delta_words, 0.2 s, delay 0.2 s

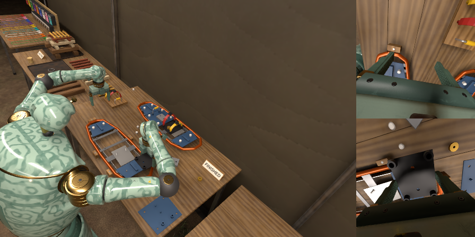R -44 911 777, 1 100 0, 66 -1 -76, 93. L -400 877 1198, 0 100 0, 74 0 67, 102. Base. Camera 1829, 8 62 78, 99 -12 0

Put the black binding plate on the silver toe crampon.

R left 89 down 3 away 47 ccw 1 close 10 L right 0 B500500500
